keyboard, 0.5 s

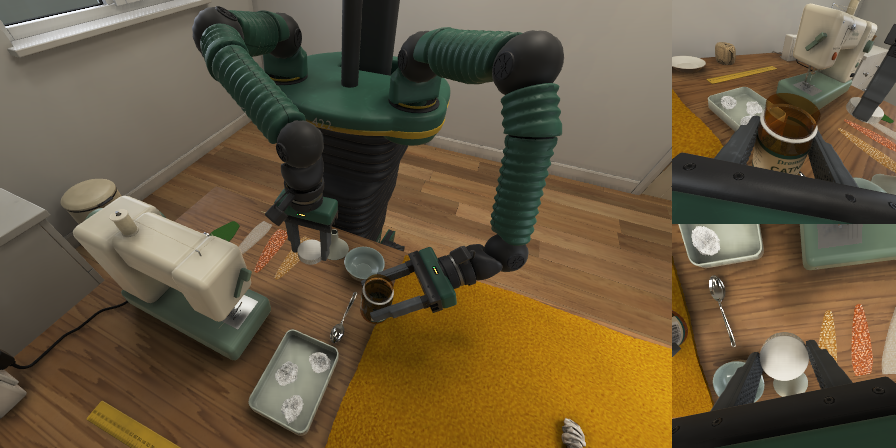R -56 520 423, 0 100 1, -94 0 33, 57. L 72 534 309, -92 34 -17, -19 0 98, 59. Base. Camera 655, 0 72 69, 100 0 0

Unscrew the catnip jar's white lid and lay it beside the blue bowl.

R> a2 f93 w1 x10 L> d89 f5 s73 q19 x10
